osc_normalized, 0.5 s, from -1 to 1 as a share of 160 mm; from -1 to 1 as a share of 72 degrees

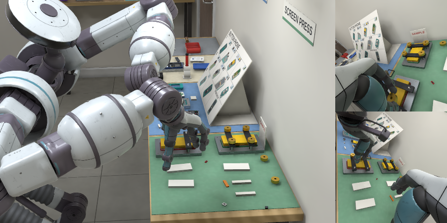R 610 -350 165, -1 0 -100, 66 75 0, 119, tips 21 -14 152, 33 130 154, 9 130 154. L 573 -91 103, 1 0 -100, -58 -81 0, 17, tips 22 -38 153, 33 -76 154, 9 -74 155. Camera 593 -1417 838, -2 89 -45, 100 1 -2

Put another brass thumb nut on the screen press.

[0.000, 0.000, 0.000, 0.000, 0.000, 0.000, -1.00, 0.000, 0.000, 0.000, 0.000, 0.000, 0.000, 0.000, 0.000, 0.000, -0.062, -0.032, -0.186, 0.004, 0.002, 0.025, 0.97, 0.000, 0.000, 0.000, 0.000, 0.000, 0.000, 0.000, 0.000, 0.000]
